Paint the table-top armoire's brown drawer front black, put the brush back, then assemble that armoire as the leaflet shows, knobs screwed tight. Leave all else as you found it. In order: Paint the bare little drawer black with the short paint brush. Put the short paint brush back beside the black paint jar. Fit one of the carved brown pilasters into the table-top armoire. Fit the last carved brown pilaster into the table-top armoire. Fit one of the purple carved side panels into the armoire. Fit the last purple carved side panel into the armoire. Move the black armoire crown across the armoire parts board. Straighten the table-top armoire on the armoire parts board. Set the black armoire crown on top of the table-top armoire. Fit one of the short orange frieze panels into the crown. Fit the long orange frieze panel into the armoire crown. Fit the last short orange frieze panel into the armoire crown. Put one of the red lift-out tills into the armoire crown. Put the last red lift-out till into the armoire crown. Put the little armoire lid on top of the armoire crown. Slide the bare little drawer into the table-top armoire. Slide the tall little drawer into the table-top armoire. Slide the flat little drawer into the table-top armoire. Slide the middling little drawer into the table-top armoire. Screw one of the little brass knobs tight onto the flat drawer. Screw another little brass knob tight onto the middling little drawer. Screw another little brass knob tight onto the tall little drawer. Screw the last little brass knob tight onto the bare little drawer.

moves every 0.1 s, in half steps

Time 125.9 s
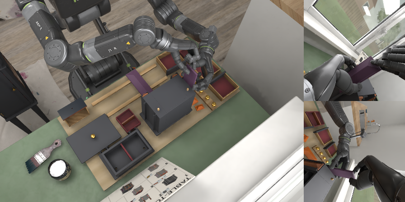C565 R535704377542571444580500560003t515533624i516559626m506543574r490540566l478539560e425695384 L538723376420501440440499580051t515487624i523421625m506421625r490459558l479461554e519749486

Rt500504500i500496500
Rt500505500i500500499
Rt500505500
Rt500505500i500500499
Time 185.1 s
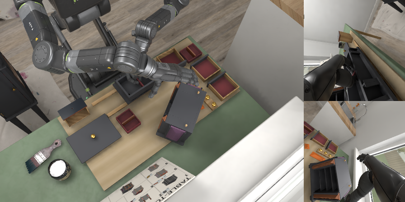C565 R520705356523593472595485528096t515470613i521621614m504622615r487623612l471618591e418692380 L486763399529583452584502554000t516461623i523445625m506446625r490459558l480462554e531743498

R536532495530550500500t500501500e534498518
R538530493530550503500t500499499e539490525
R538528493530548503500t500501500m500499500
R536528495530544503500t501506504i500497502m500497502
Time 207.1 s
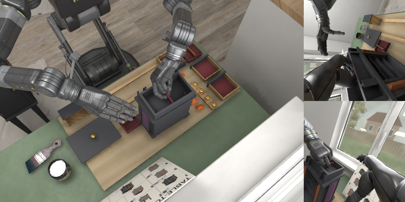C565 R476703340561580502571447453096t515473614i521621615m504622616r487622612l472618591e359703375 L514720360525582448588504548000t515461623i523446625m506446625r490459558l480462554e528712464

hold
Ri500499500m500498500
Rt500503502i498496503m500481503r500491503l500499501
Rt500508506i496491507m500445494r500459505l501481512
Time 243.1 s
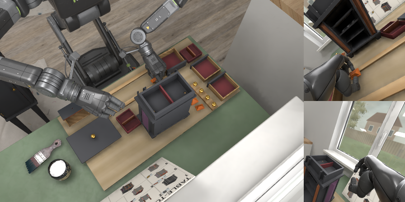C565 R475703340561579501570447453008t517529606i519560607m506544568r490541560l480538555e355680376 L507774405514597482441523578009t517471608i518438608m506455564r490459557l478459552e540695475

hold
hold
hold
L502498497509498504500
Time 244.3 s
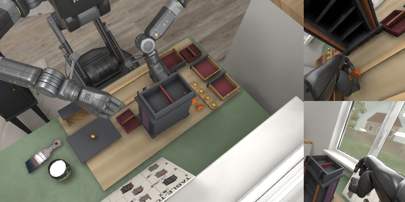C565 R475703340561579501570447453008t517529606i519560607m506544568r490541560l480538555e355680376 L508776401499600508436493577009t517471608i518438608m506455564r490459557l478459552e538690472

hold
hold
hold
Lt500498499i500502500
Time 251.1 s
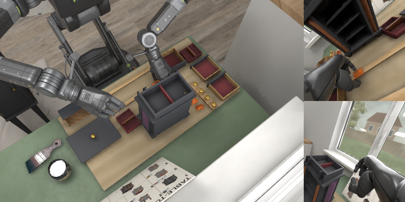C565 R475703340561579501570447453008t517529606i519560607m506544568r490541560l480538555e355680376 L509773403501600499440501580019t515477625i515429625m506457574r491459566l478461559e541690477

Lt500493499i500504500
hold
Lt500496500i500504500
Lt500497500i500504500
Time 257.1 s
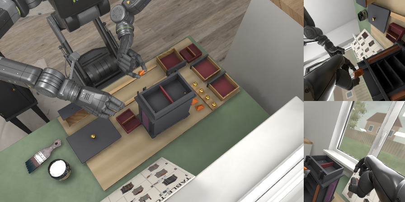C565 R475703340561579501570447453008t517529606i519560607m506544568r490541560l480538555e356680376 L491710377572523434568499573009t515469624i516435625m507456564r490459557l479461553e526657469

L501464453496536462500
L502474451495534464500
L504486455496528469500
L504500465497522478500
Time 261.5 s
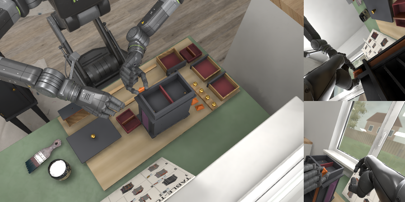C565 R475703340561579501570447453008t517529606i519560607m506544568r490541560l480538555e356680376 L492713362553494416585503553010t514470624i515434625m507456564r490459557l479461553e535682469

Lt500502500i500498500
Lt500503500i500497500
Lt500503500
Li500499500
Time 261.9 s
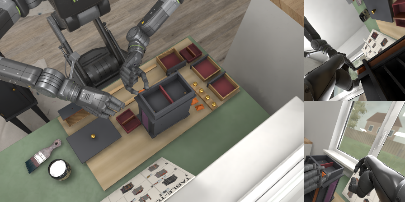C565 R475703340561579501570447453008t517529606i519560607m506544568r490541560l480538555e356680376 L492713362553494416585503553015t514473624i515431625m507456564r490459557l479461553e535682469

Lt500503500m500500502r500500502l500500501
Lt501503500i500499500m500500506l500500503
Lm500501507r500501506
Lm500500506l500501503
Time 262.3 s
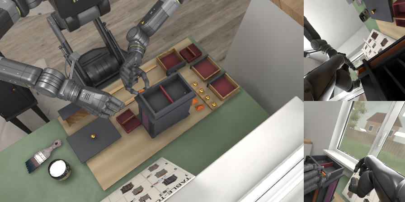C565 R475703340561579501570447453008t517529606i519560607m506544568r490541560l480538555e356680376 L492713362553494416585503553018t515476624i515430625m507457569r490459560l479461556e535682469

Li500499500m500500505r500500504l500500502
Lr500500502l500500502
Lr500500502
Ll500500502
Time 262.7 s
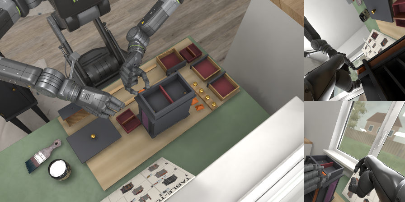C565 R475703340561579501570447453008t517529606i519560607m506544568r490541560l480538555e356680376 L492713362553494416585503553019t515477624i515429625m507457573r490460564l479461558e535682469

L493492512
L484480528
L478474539
L478480539r500500501e501482506
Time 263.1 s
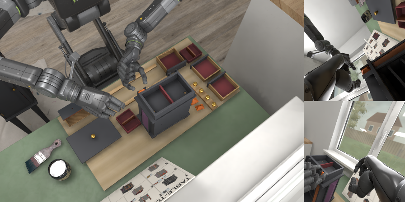C565 R475703340561579502570447453008t517529606i519560607m506544568r490541560l480538555e355680376 L489710366553494416585503553019t515477624i515429625m507457574r490460565l478461559e535680470

L484488528e499488502
Le500496500
hold
hold
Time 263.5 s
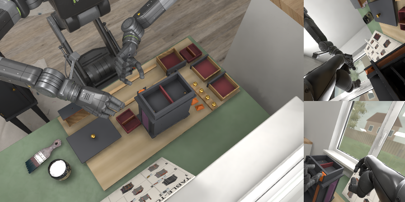C565 R475703340561579501570447453008t517529606i519560607m506544568r490541560l480538555e356681376 L487709369553495416585503553019t515477624i515429625m507457574r490460566l478461560e536678470

hold
hold
hold
Lt500502501i500498501
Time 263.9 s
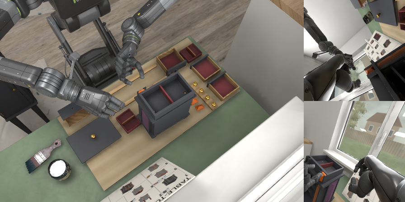C565 R475703340561579501570447453008t517529606i519560607m506544568r490541560l480538555e355681376 L487709369553494416585503553019t515477624i515429625m507457574r490460566l478461560e536678470

Lt500509502i499490502
Lt500521502i500481502
Lt500529500i500472499
Lt501525498i501476497
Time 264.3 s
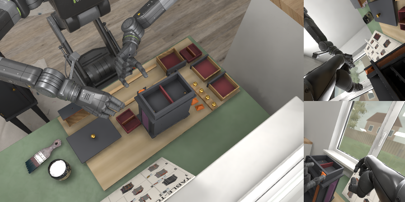C565 R475703340561579501570447453008t517529606i519560607m506544568r490541560l480538555e355681376 L487709369553494416585503553047t515495626i515409627m507457574r490460566l478461560e536678470

Lt500517497i500485496
Li500494498
hold
hold
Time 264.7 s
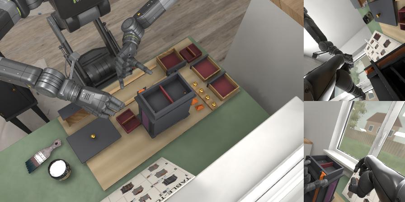C565 R475703340561579501570447453008t517529606i519560607m506544568r490541560l480538555e355681376 L487709369553494416585503553070t515512623i515397624m507457574r490460566l478461560e536678470

L525500524506496502500t500494501i500506501e512488521
L549504545512490504500t500488501i500512501e523474542
Re500498500 L567508558525478507500t500487501i500512501e519454547
L573516563538470509500t500489499i500507499e507440543
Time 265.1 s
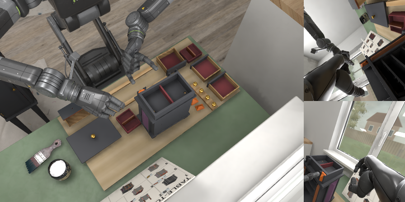C565 R476703340561579502571447453008t517529606i519560607m506544568r490541560l480538555e356680376 L496711377560504420580500560054t515502624i515408626m507457574r490460566l478461560e539673477

L571518559544468511500t500490493i500507491e502428544
L571526559548468513500t500487485i500510485e494434538
L572532557550470517500t501489484i501511483e494438541
L575538557549474522500t500494492i500506493e496444545
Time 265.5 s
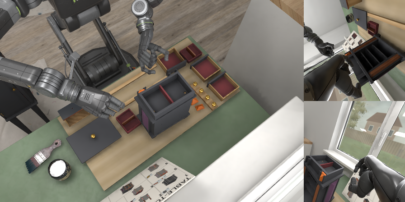C565 R475703340561579501570447453008t517529606i519560607m506544568r490541560l480538555e355680376 L512718389574533441566483573033t516486612i515420612m507457574r490460566l478461560e539659486

L578548556549480527500t500497497r500500499l501500499e505470546
L579556555547484533500t500499498i500500498r499500500l501500500e521506548
L577566548544492538500t500501500i500499499e532536547
L571574539539498542500t500498500i501502498m500500499r500500499l500500499e537558541
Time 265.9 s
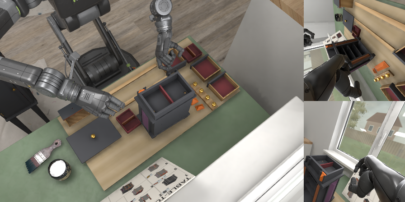C565 R475703340561579501570447453008t517529606i519560607m506544568r490541560l480538555e356680376 L528731401568565466563472573029t516484608i516422609m507457574r490460566l479461559e543659497

L561580526533504545500t500499499i500500499m499500501r501500500l500500501e538584529
L552584514530510550500t500499499i500501499l500499500e533600513
L540584497524516551500t500497499i500502499m500500498r500500498l500499499e521608488
L526582482519518552500t500502500i500501499m500499500r499500500l501500500e507606468
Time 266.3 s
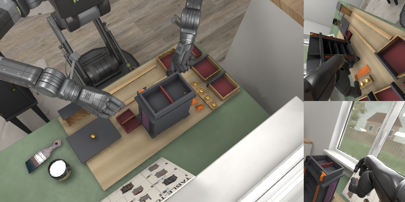C565 R476703340561579501571447453008t517529606i519560607m506544568r490541560l480538555e355680376 L539750404539590481575481563028t516483608i516423608m506457574r491460565l479460559e550679499

L511580473512518547500t500499500i500503499m500500499l500501500
L500574467508516539500t500501499i500499500m500500502
L495556474503510525500r500500501
L495538486500504513500
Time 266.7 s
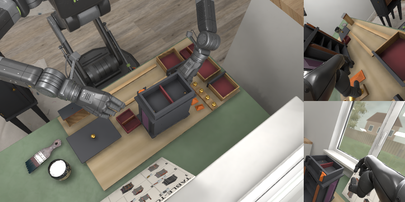C565 R476703340561579501571447453008t517529606i519560607m506544568r490541560l480538555e355680376 L538766397510598485584499554027t516483607i516424608m506457574r490460566l478461559e547697489

L498518496
hold
hold
hold
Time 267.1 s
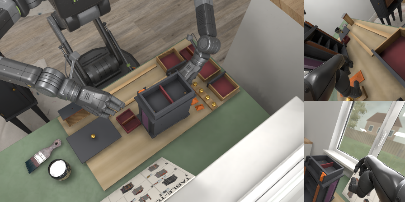C565 R475703340561579501570447453008t517529606i519560607m506544568r490541560l480538555e355680376 L538768397509598485585501553028t516483607i516424608m506457574r490460566l478461559e546700487

hold
L502516501
L503532500
L500538500
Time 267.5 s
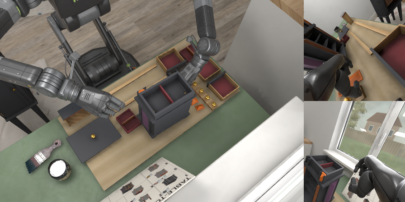C565 R476703340561579501570447453008t517529606i519560607m506544568r490541560l480538555e355680376 L538772397509598485585500553028t516483607i516424608m506457574r490460566l478461559e546702487

L500532500e492514487
L500526500
L500522500
L499514502
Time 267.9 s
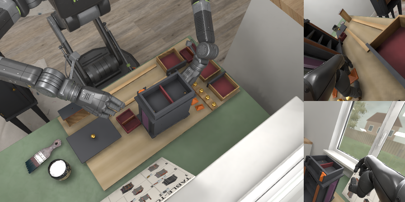C565 R475703340561579501570447453008t517529606i519560607m506544568r490541560l480538555e355680376 L538778396509599485585500553028t517483607i516424608m506457574r490460566l478461559e544705485

hold
Lt499499500
hold
hold
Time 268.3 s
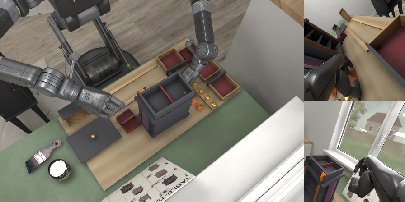C565 R475703340561579501570447453008t517529606i519560607m506544568r490541560l480538555e356680376 L538778396509598485584501554028t517483607i516424607m506457574r490460566l478461559e544705485

Lt499494500i500505501
Lt500494500
hold
Li500505500
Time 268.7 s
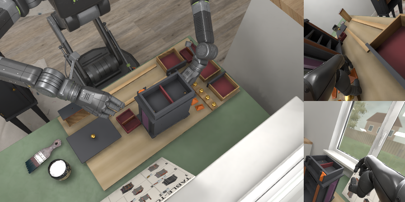C565 R475703340561579501570447453008t517529606i519560607m506544568r490541560l480538555e356680376 L538778396509598485584501554022t518479607i516426607m506457574r490460566l478461559e544705485

Li501505500
hold
Lt498504500i501505501
Lt498501500i500501500
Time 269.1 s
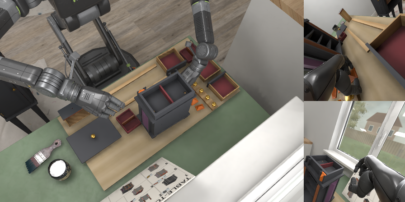C565 R475703340561579501570447453008t517529606i519560607m506544568r490541560l480538555e356680376 L538778396509598485584501554020t518478607i517428607m506457574r490460566l478461559e544705485

Lt498498499i500502499m500500499r500500499
Lt499495499i500503499m500500497r500500497l501500497
hold
Lm500500497r500500497
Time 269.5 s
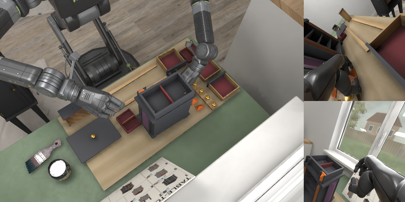C565 R475703340561579501570447453008t517529606i519560607m506544568r490541560l480538555e356680376 L538778396509598485584501554019t518477606i517429607m506457572r490460564l479461557e544705485

Lm500500497r500500497l501499497
hold
Lm500500497r500500497
Li500504499m500500497r500499497l500499498
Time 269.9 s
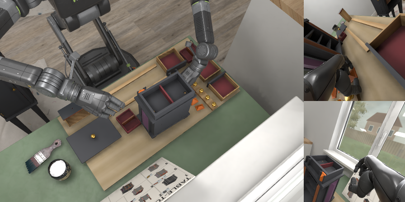C565 R475703340561579501570447453008t517529606i519560607m506544568r490541560l480538555e356680376 L538778396509598485584501554019t518477606i517429607m506456569r490460561l479460554e544705485

hold
L501502506m500500497
L498498513
L489496524m500499498r500499499l500499499
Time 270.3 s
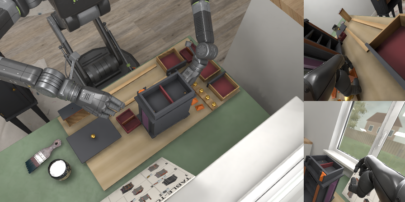C565 R476703340561579501570447453008t517529606i519560607m506544568r490541560l480538555e356680376 L538778396509598485584501554019t517477606i517429607m506456565r490459558l479459553e545705486

L479496537
L472496544i500503500
L473496545t500499499i500502500m500500501r500499500l500500501
L477496538m500500502r500500501l500501502e513486530
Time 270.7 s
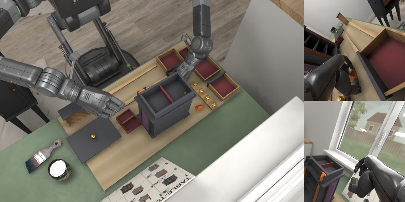C565 R476703340561579501571447453008t517529606i519560607m506544568r490541560l480538555e355680376 L533778405509598485585500553020t517477606i517429607m506456565r490458558l478458552e548703494

L486498522m500501503r500500502
Lt500499500
hold
hold
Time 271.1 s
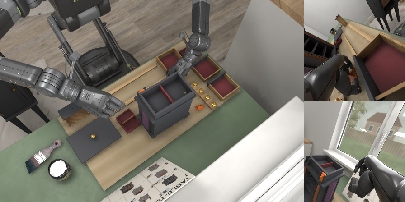C565 R476703340561579501570447453008t517529606i519560607m506544568r490541560l480538555e355680376 L532778407509598485585500553019t517477606i517429607m506456567r490458560l478459554e549701496

hold
Li500501500
Lt500500499i500499500
Lt500501500
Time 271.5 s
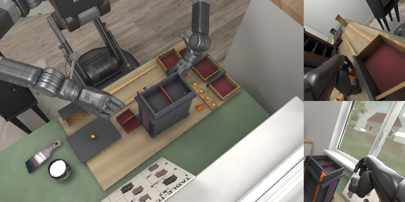C565 R476703340561579501571447453008t517529606i519560607m506544568r490541560l480538555e355680376 L532778407509598485585501553019t517477606i517429607m506457567r490458560l478459554e549701496

Lt500502500i500498500
Lt500503500i500497500
Lt499505500i499495500m500500501r500500501l500500501
Lm500500504r500501503l500500502
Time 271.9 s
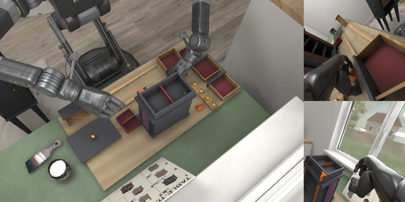C565 R476703340561579501571447453008t517529606i519560607m506544568r490541560l480538555e355680376 L532778407509598485585500553024t517480606i517426607m506457568r490458560l478459554e549701496

Lm500500505r500501505
Lm500500505l500500502
hold
Lr500500502l500500502
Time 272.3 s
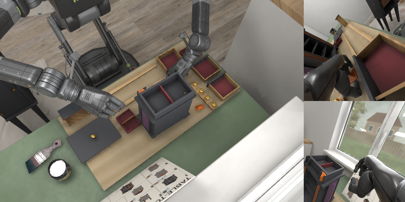C565 R476703340561579501571447453008t517529606i519560607m506544568r490541560l480538555e355680376 L532778407509598485585500553027t516483606i516423607m506457573r490459564l478460557e549701496

Lm500500501
hold
Ll501501502
L504496495
